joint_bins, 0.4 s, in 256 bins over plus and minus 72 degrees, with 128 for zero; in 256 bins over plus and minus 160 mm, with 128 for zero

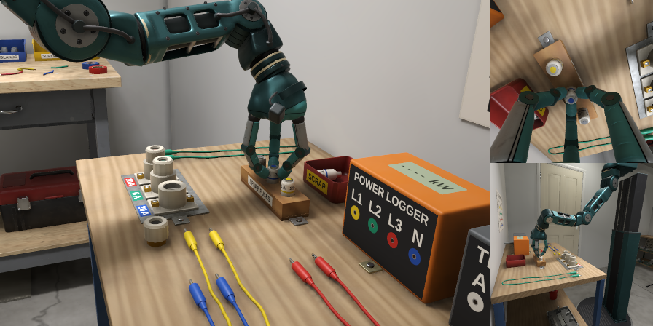R joints -22 36 61 -36 -80 -113, 588 137 53, 0 0 -100, -72 69 0, 16, tips 0 -17 152, 14 8 152, -13 8 152. Torso joints 760. Base. Camera 405 -589 347, 17 92 -36, 98 -17 3

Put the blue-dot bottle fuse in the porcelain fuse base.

128 128 128 128 128 128 2 128 128 128 128 128 128 128 128 128 159 128 128 128
